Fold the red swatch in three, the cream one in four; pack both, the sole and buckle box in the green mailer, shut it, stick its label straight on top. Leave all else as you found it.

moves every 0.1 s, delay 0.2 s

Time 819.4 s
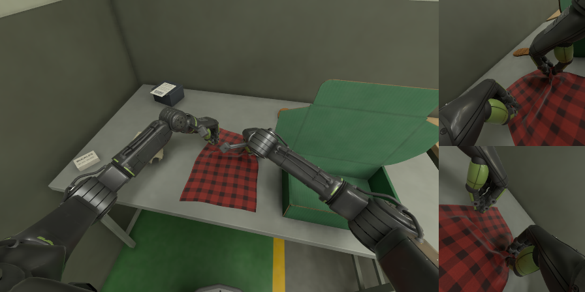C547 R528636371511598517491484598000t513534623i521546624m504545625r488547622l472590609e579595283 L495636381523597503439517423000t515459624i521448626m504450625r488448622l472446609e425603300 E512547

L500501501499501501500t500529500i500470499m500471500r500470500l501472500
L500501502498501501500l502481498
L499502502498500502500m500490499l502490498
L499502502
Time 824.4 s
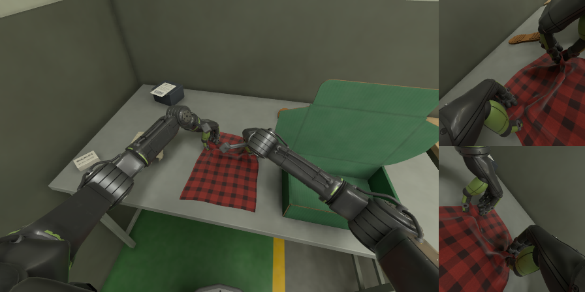C547 R528636371511598517491484598000t513534623i521546624m504545625r488547622l472590609e579595283 L493646387514599493436503423027t515485624i521445626m504440625r487443622l472439609e435598307 E512547

Li500505499m500504500r500505500l500505500
Li500504500m500504500r500505500l500505500
Li500503499m500504500r500505500l500506500
Li500503499m500504500r500505500l500506500
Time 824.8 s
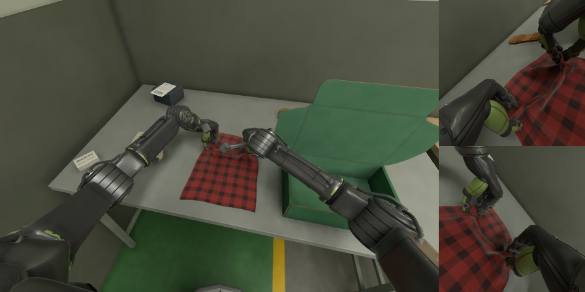C547 R528636371511598517491484598000t513534623i521546624m504545625r488547622l472590609e579595283 L493646387514599493436503423022t515484624i521450625m504445625r487448622l472445609e435598307 E512547

Lm500504500
Lm500504500
Lm500504500
Lt500486499i499500500m500501500
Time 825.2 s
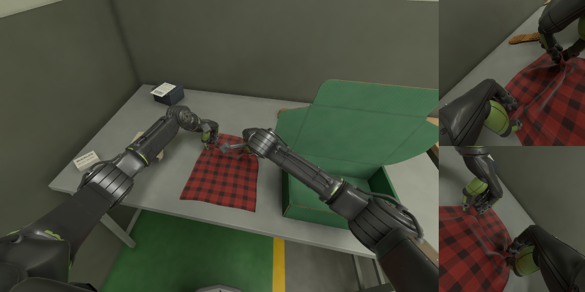C547 R528636371511598517491484598000t513534623i521546624m504545625r488547622l472590609e579595283 L493646387514599493436503423018t515484624i521453624m504450625r487453621l472451609e435598307 E512547

Lt502470494i498508497m500504498
Lt504456486i498517492m501508496
Lt504461482i498520489m501511494
L500502498t505465483i498521488m501510495
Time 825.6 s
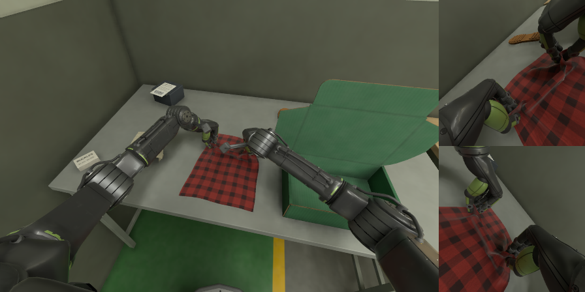C547 R528636371511598517491484598000t513534623i521546624m504545625r488547622l472590609e579595283 L493646387514599493436503423000t515467623i520454624m505454624r487454621l472451609e435598307 E512547

hold
L501502497t504465483m501510495
L502502497t504465482
L502502497t504464482
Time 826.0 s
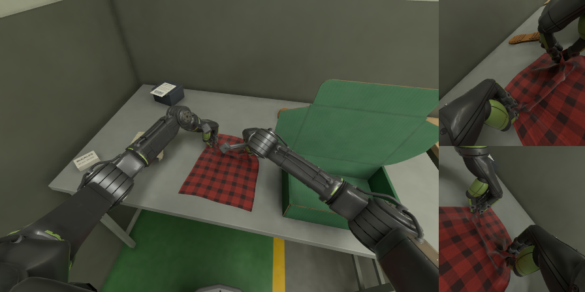C547 R528636371511598517491484598000t513534623i521546624m504545625r488547622l472590609e579595283 L494646387514599493436504423000t516465623i521453625m504456624r487455621l472451609e435598307 E512547

hold
Ri499494498 L502502497
L502502497
L503502497m502508495
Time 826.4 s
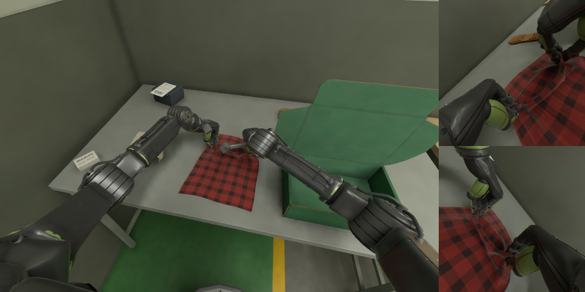C547 R528636371511598517491484598000t513534623i521546624m504545625r488547622l472590609e579595283 L494646387514599493436504423000t516464623i522452625m503456624r487455621l472451609e435598307 E512547

hold
L503502497
Lm501509495
L503503496
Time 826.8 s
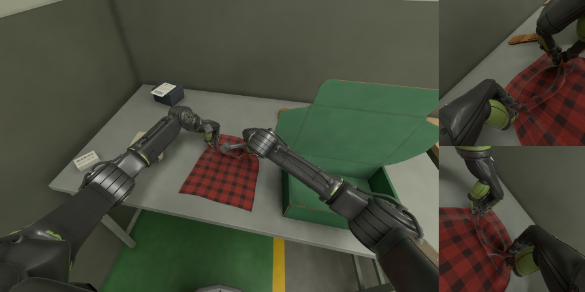C547 R528636371511598517491484598000t513534623i521546624m504545625r488547622l472590609e579595283 L495646387514599493436504423000t516464623i522452625m504455624r487455621l472451609e436599307 E512547

hold
L503503496
hold
L503503497
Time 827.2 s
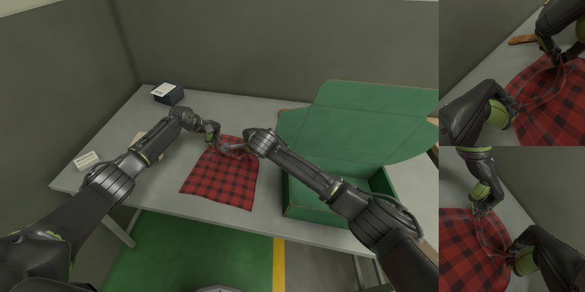C547 R528636371511598517491484598000t513534623i521546624m504545625r488547622l472590609e579595283 L496646387514599493436504423000t516464623i522452625m505455624r487455621l472451609e436599307 E512547

L503503497
hold
hold
hold
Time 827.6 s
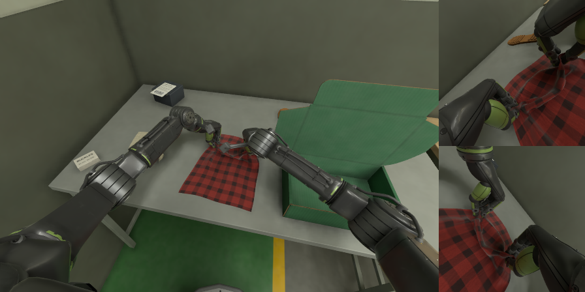C547 R528636371511598517491484598000t513534623i521546624m504545625r488547622l472590609e579595283 L496646387514599493436504423000t516464623i522452625m505455624r487455621l472451609e436599307 E512547

hold
L501501495500500499500t503468484i497521489m500508495
L501498493501500498500t503470486i497520490m500508496
L499492492503499497500t502472487i497519490m500507496
L498486490504499496500t502473488i497518491
L498483489505499496500t501480492i498514493m499505497
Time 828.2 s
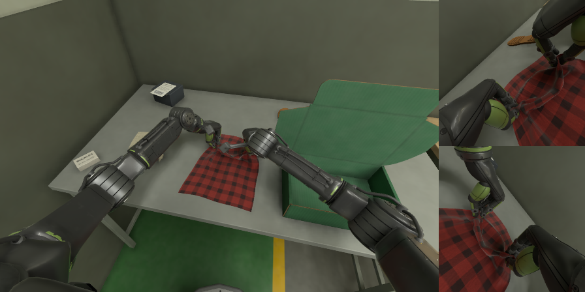C547 R528636371511598517491484598000t513534623i521546624m504545625r488547622l472590609e579595283 L496645385515599494436506423000t516464623i521452625m506455624r487454621l472451609e433601304 E512547

L498484490505499496500t500488497i498510496m499503499
L499488493504499497500t500491498i498508497
L499492495502500498500m500502499
Lt500490497
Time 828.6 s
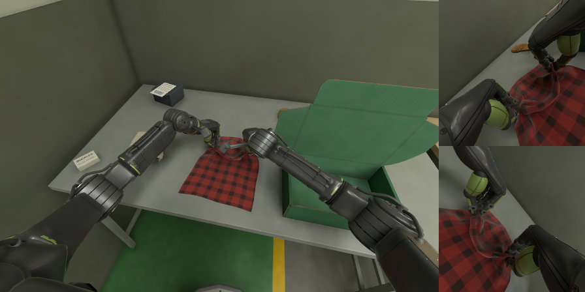C547 R528636371511598517491484598000t513534623i521546624m504545625r488547622l472590609e579595283 L495639381522598503438516423000t516465624i521452625m504455625r487454622l472451609e427603300 E512547

hold
hold
R499495494 L499495494501500499500
R496492488501500500500 L496491489e487501495
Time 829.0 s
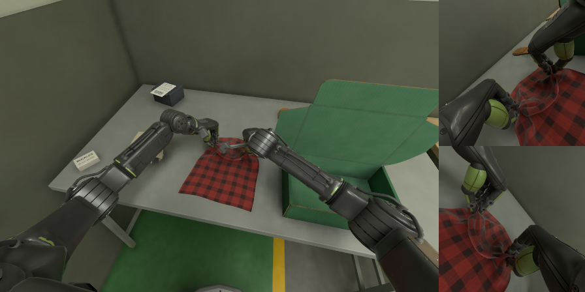C547 R528636371511598517491484598000t513534623i521546624m504545625r488547622l472590609e579595283 L495638381523597503438517423000t516466624i521452625m504455625r487454622l472451609e426604300 E512547

R493488481503499500500 L492486482502499499500e480501491
R491484476504499501500 L489482476503499498500
R490482473504500501500 L488480473503499497500
R490484472504500500500t503510497i499493497 L488481472503499497500t501487496i499510496m500503498
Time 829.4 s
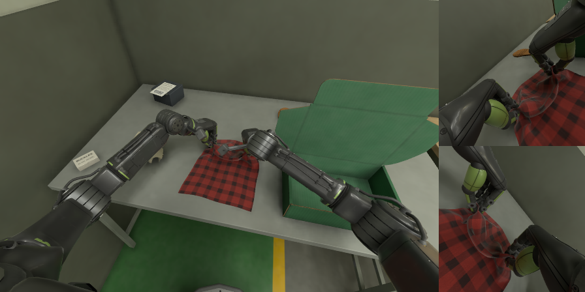C547 R525631364510597521490480597000t513534623i521546624m504545625r488547622l472590609e582597281 L492632374525597507440521423000t516466624i521452625m504455625r487454622l472451609e417604295 E512547

R489486471504499500500t503513496i498492496m501497498 L487485471503499497500t501484494i498511495m500504498
R490491470505499500500t503516495i498491496m501496498e506505493 L487490470504500497500t501482493i498512494m501505497
R491500469506499501500t504519493i498489495m501495497 L489499470504500497500t502479492i498514494
R492507469506499501500t504516494i500489495 L490507470504499496500t503477491i501516493m501506497
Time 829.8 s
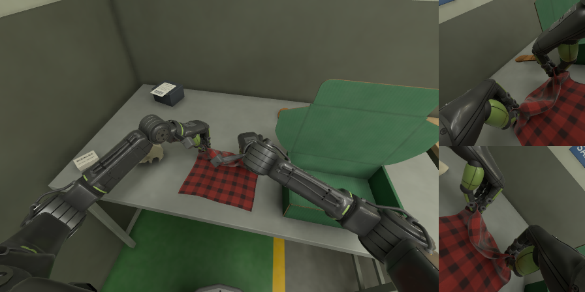C547 R521626352510595528490473596000t513534623i520547624m505546625r488547622l472590609e585600278 L486626362529595512442528424000t515465623i518451625m504455624r487454622l472451609e406605286 E512547

R493513470506499501500t504518494i499489495 L491513471505499496500t504476490i501517492
R494516471506499500500t503511497i499493497m499497498 L491516472505499496500t502483494i500512495m500505498
R494516471507499500500t504509498i502494498 L492517472505499496500t501491497i500508497m501502499
R495517472507500501500e503514481 L492518473506499495500
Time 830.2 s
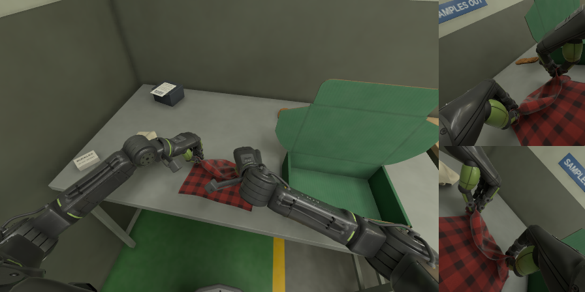C547 R517630341509593536489465593000t512533623i518546624m505545625r488547622l472590609e587607270 L483630351534592518444536425000t515465623i521452625m504455625r487454622l472451609e397608271 E512547

R496516476507500501500e503511483 L492516477506499495500
R497515479508499501500 L492515480506499495500
R498514481508499501500 L493515483506499495500
R499514483508499501500 L493515485506499495500
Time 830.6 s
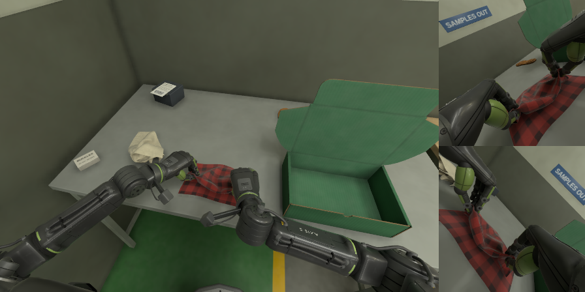C547 R515637331508588546488455588000t513533623i521546624m504545624r488547622l472590609e588613262 L479637341541587527449546428000t516466624i521453625m505455625r487454622l472451609e393609256 E512547

R500510487507499500500 L495510489505499496500
R501507491505499500500 L496506492504499497500
R501503496 L499503496
hold
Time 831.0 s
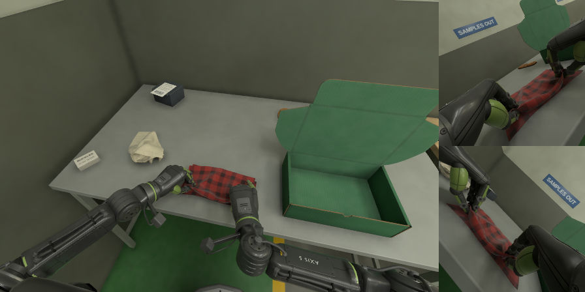C547 R514642325506582556487445582000t513533623i521546624m504545624r488547622l472590609e589616256 L476642336546582535454556431000t516466624i521453625m505455625r487454622l472451609e391609248 E512547

hold
hold
hold
hold
hold
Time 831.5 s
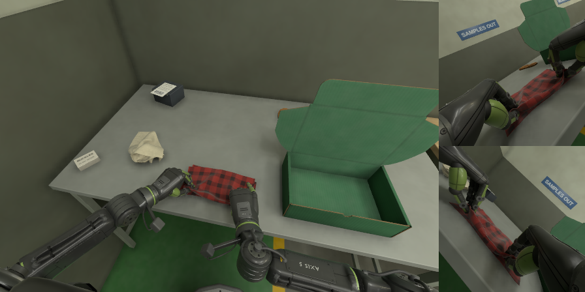C547 R514643324506582557487444582000t513533623i521546624m504545624r488547622l472590609e589616255 L476643335547581536454557431000t516466624i521453625m505455625r487454622l472451609e391609248 E512547

L501500500
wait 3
Rt503508497i500496498m501500499r500502500l500498501 Lt500491497i499505498m500501499r500498500l500499500
Rt502503499i500505501m500507501r499508501l500493502 L501499500t500496499i500497500m499493500r500491501l498493501
Rt502498501i500515502m500514501r499514500l501483501 Lt499503500i500486501m499483501r500488501l499486501
Rt502496501i500519502m500514500r500515500l501483500 Lt500505501i500484502m500486500r500486500l500485500
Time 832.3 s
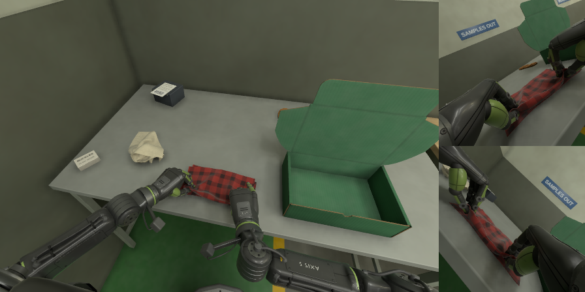C547 R514643324506582557487444582000t513533623i521545624m504546624r488548622l472589609e589616255 L476643335547581535454557431000t516466624i521453625m505454625r487452621l472450609e391609248 E512547

Ri500514500m500513500r500510499l501488499 Li500483501m500488500r500489499l501489499
Ri500508499r500506500 Lt500503501i500492499
Rt500499500m500504501l500496499 Li500498499l501498499
Ri500501500 L500499499t500503500l501499500
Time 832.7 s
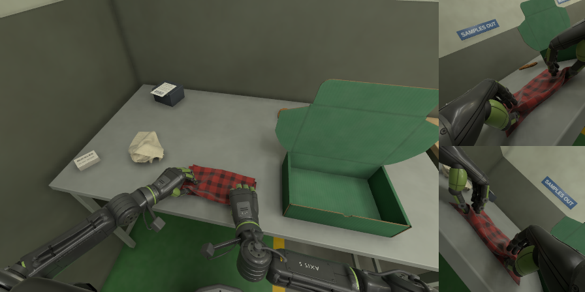C547 R514643324506582557487444582019t515529624i521563625m504564625r487564622l473570610e589616255 L476643336547581536454557431018t515469624i521435626m504437625r487436621l472434609e391609248 E512547

R502498500
L500498500
R502497500 L500497501
R502497500 L500497501t499502501
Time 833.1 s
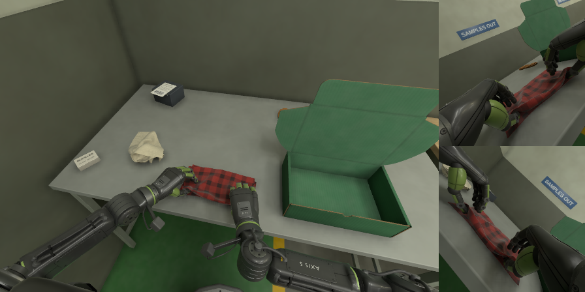C547 R515643324506582557487444582020t515529624i521564625m504565626r487565622l473567609e589616255 L476643336547581535454556431020t515471624i521436625m504436625r487435621l473433609e391609248 E512547

R502496500t500495500i500505500m500505500r500505500l500505500 L500495500t500505500i500495500m500495500r500495500l500495500
R501493499499500500500 L500493499499500501500t500504500
R500486495496500500500 L500487496498500503500
R498478490494501500500e497496510 L499477491496501504500
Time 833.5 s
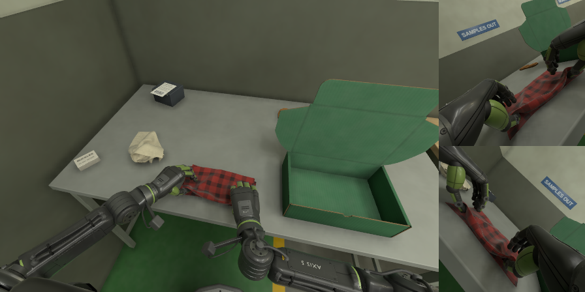C547 R515640324506583556487445583028t515525624i521568625m504569626r487569622l473571609e590615256 L476641336546582534454555431029t515475624i521431625m504432625r487431621l472429609e391608248 E512547

R497476489494501500500 L498475489495501504500
R498481492495501499500 L498481491496501503500
R500489496 L500489495498501502500
R501495498499500500500 L501495498
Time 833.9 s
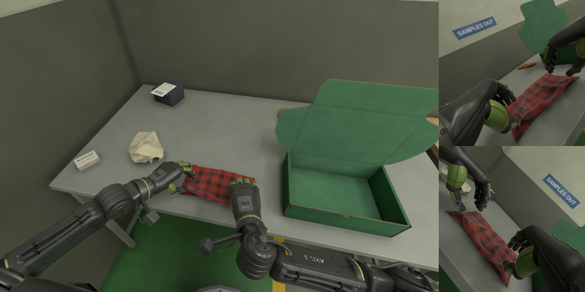C547 R514632321507587549488452587030t515525624i521569625m504570626r487570622l473572609e588614259 L475633332542586529450549428030t515476624i521431625m504431625r487430621l472428609e388605249 E512547

hold
hold
hold
B502504500
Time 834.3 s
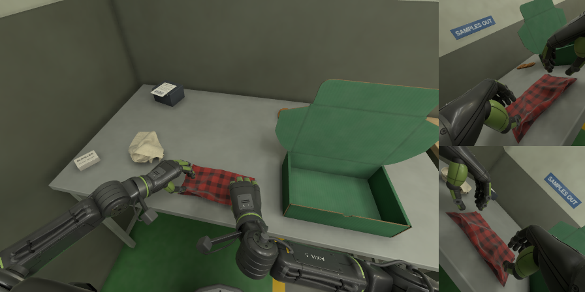C547 R514631320507587548488453587030t515525624i521569625m504570626r487570622l473572609e588614260 L475632332542586528449548428030t515476624i521431625m504431625r487430621l472428609e387604249 E512547

B508513500
B513523499
B514526499
B510519500
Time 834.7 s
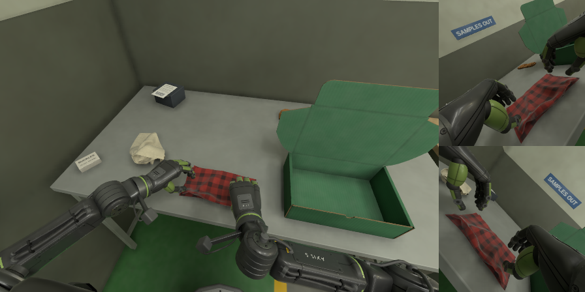C547 R513631321507587548488453587030t515525624i521569625m504570626r487570622l473572609e588614259 L474631332541586529449548428030t515476624i521431625m504431625r487430621l472428609e387604249 E512547

hold
hold
hold
hold
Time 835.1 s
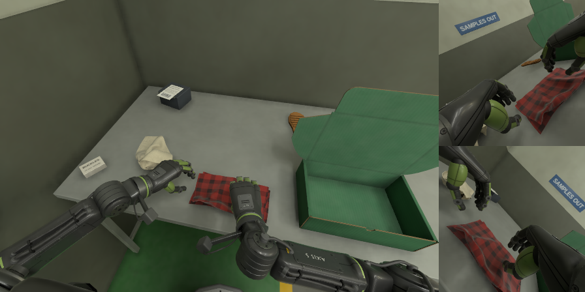C547 R515631319508587548488453587030t515525624i521569625m504570626r487570622l473572609e590614258 L476632331542586528449548428030t515476624i521431625m504431625r487430621l472428609e389605248 E512547

hold
R496500503
hold
hold
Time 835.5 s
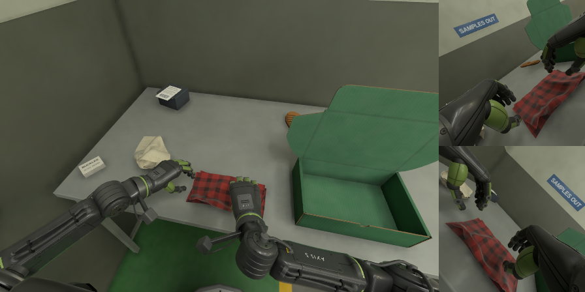C547 R514632320508587548488453587030t515525624i521569625m504570626r487570622l473572609e588614259 L475632332542586528449548428030t515476624i521431625m504431625r487430621l472428609e388604249 E512547

hold
L493497509498498502500t500505500i500495500m500495500r501495500l500495500
L481496521496496504500t500510500i500490500m500490500r501490500l500490500
L467495536494493506500r500491500
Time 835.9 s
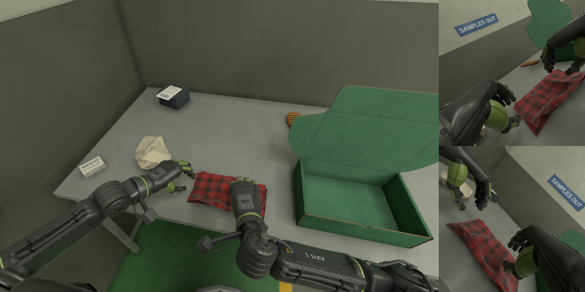C547 R514631320507587548488453587030t515524624i521569625m504570626r487570622l473572609e588614260 L472631335539588527450545426035t515478624i521428625m504428625r487427621l472425609e387603251 E512547

L456494549491490509500
L452492554490489510500
L451491554490489510500
L451492554491489510500
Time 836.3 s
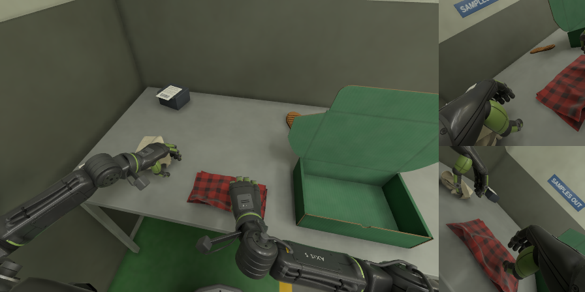C547 R514631320507587548488453587030t515524624i521569625m504570626r487570622l473572609e588614259 L455630353526594521455531416049t515485624i521421625m504421625r487420621l472418609e383594264 E512547

L451492554491489510500
L452492554490489510500
L454492551491490509500
L466494539493492507500
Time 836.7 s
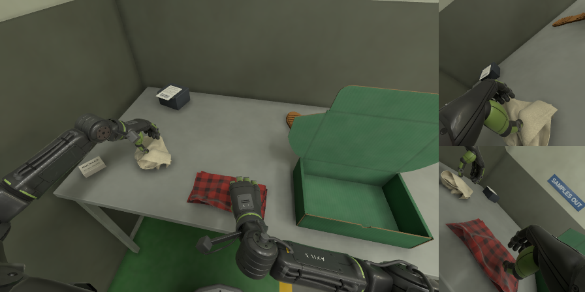C547 R514631320507587548488453587030t515524624i521569625m504570626r487570622l473572609e588614259 L432628377509599508467511406050t515486624i521421625m504421625r487420621l472418609e389590282 E512547

L477496526496495506500
L489498512499497504500
hold
L501498499
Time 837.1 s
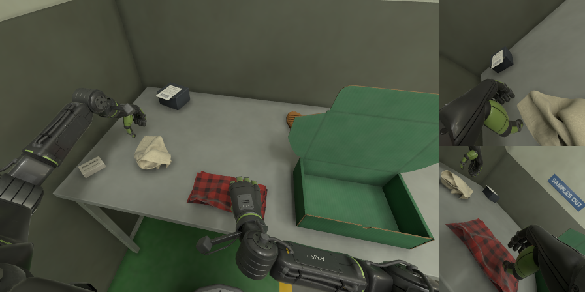C547 R514631320507587548488453587030t515524624i521569625m504570626r487570622l473572609e588614259 L420627389501600501475501403050t515486624i521421625m504421625r487420621l472418609e396588292 E512547

hold
hold
hold
L501504499500501500500
L501511498
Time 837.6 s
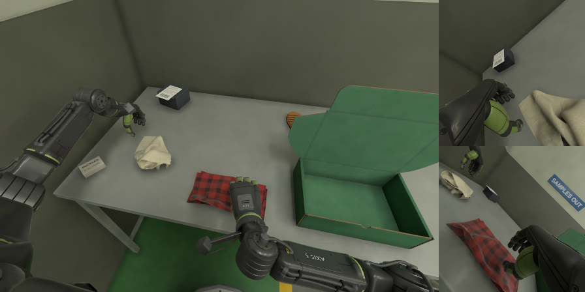C547 R514631320507587548488453587030t515525624i521569625m504570626r487570622l473572609e588614259 L420627389500600501475501403050t515486624i521421625m504421625r487420621l472418609e396588293 E512547

L502520497500501500500
L502526497500502500500
L502527497500502500500
L501524498
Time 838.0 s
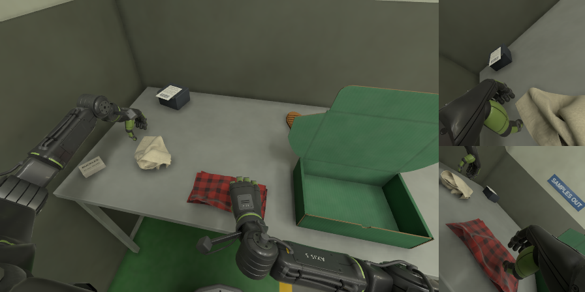C547 R514631320507587548488453587030t515525624i521569625m504570626r487570622l473572609e588614259 L420635389501600501473501404050t515486624i521421625m504421625r487420621l472418609e398591292 E512547

L502518499501501500500
L501512498
L501508498
L501504499
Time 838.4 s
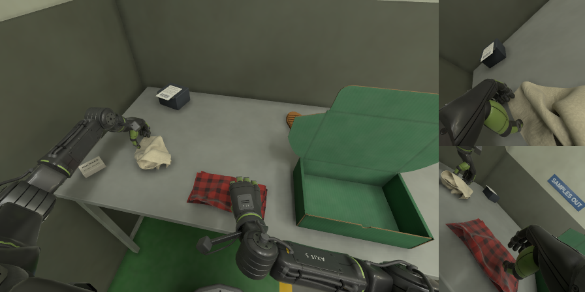C547 R514631320507587548488453587030t515524624i521569625m504570626r487570622l473572609e588614259 L421644388501600501471501404050t515486624i521421625m504421625r487420621l472418609e399594291 E512547

hold
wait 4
L500498498
hold
L500498499
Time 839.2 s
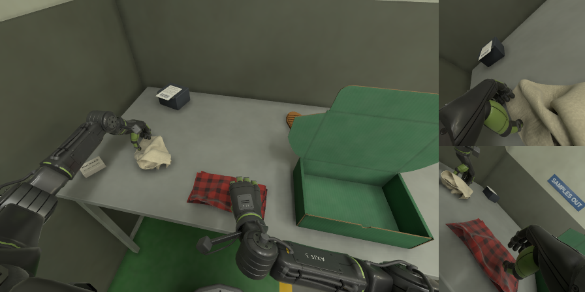C547 R514631320507587548488453587030t515524624i521569625m504570626r487570622l473572609e588614259 L421646389501600501471502404050t515486624i521421625m504421625r487420621l472418609e400594291 E512547

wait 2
L501499499
L501500499
L501501499
hold
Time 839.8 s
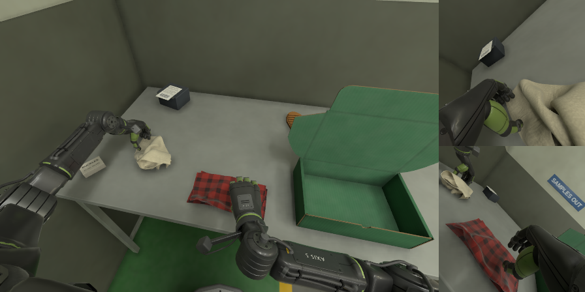C547 R514631320507587548488453587030t515525624i521569625m504570626r487570622l473572609e588614259 L421646389501600501471502404050t515486624i521421625m504421625r487420621l472418609e400594291 E512547

L500501498
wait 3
L501502499t500496500i500504500m500503500r500503500l500503500
Lt500495500i500505500m500505500r500505500l500504500
Li500505500l500504500
Lt500495500i500505500m500505500r500505500l500504500
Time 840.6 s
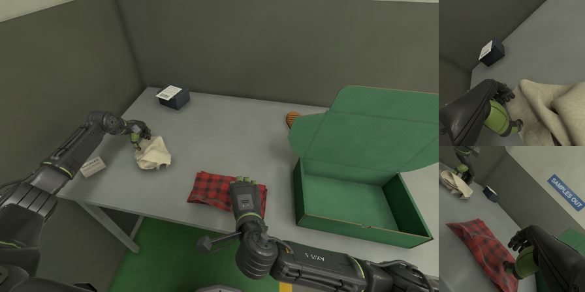C547 R514631320507587548488453587030t515524624i521569625m504570626r487570622l473572609e588614259 L420646389501600501472501404046t515485624i521424626m504423625r487423621l472421609e400594291 E512547

Li500505500m500505500r500505500l500504500
Lt500496500i500505500r500505500l500504500
Lt501500500i500506500m500505500r500505500l500505500
Li500506500m500504500r500504500l500505500
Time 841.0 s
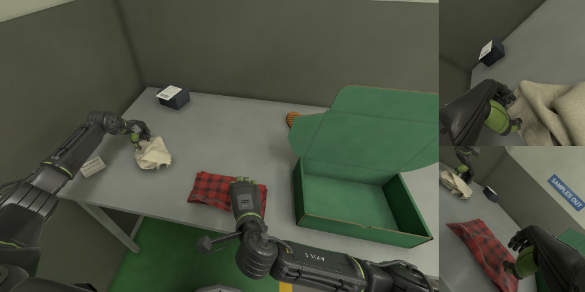C547 R514631320507587548488453587030t515524624i521569625m504570626r487570622l473572609e588614259 L420646389501600501472501404037t514482624i521430626m504430625r487430621l472426609e400594291 E512547

Li500506500m500504500r500504500l500505500
Li500506500m500505500r500504500l500505500
Li500506500r500504500l500505500
L500502497i500506500m500505500r500504500l500506500
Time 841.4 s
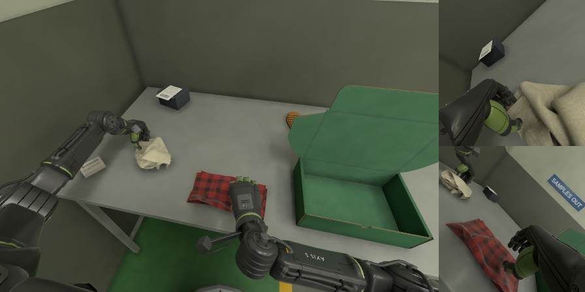C547 R514631320507587548488453587030t515524624i521569625m504570626r487570622l473572609e588614259 L420646389501600502471502404032t515483624i521437626m504435625r487435621l472433609e400594291 E512547

L500502496i500506499m500505500r500504500l500506500
L500501496i500507499m500505500r500504500l500506500
L500501497499500501500t500501500i500506500m500505500r500504500l500506500
L500500497m500505500r500505500l501506500
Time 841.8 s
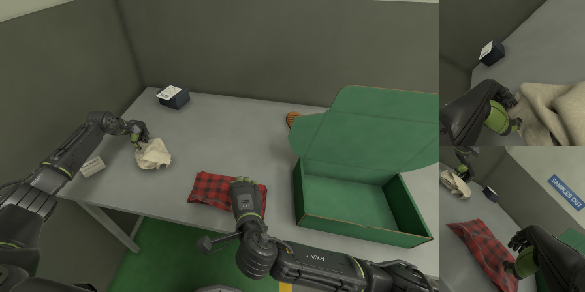C547 R514631320507587548488453587030t515524624i521569625m504570626r487570622l473572609e588614259 L420646388501600502471502404024t515482624i521444625m504441625r487440621l472440609e399594291 E512547

Li500505500m500505500r500505500l501506500
Li500506499m500505500r500505500l500506500
Li500506499m500505500r500505500l500506500
Lm500505500r500505500
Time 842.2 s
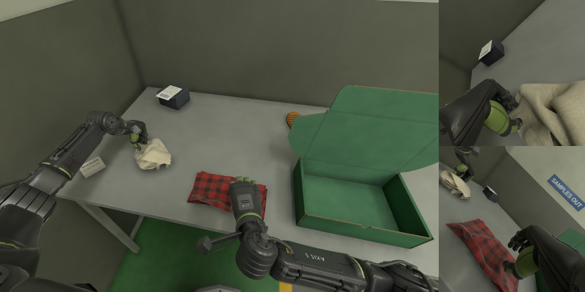C547 R514631320507587548488453587030t515524624i521569625m504570626r487570622l473572609e588614259 L420646388500600501471501404020t515483624i521449626m504447625r487445621l472447610e399594291 E512547

Lm500505500r500505500
Lt501482498i499506498m500503499r500505500
Lt503466492i498513494m501506497
Lt505454482i497520489m501509494
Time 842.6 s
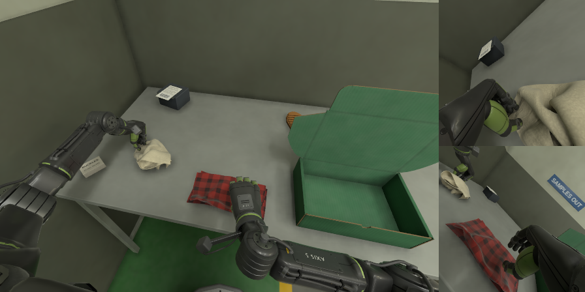C547 R514631320507587548488453587030t515524624i521569625m504570626r487570622l473572609e588614259 L420646388500600501471501404005t515475624i521456623m504453624r487452622l472451610e399594291 E512547

Lt505462482m501510494
Lt505463482m500509496
Lt505462482
Lt505462482
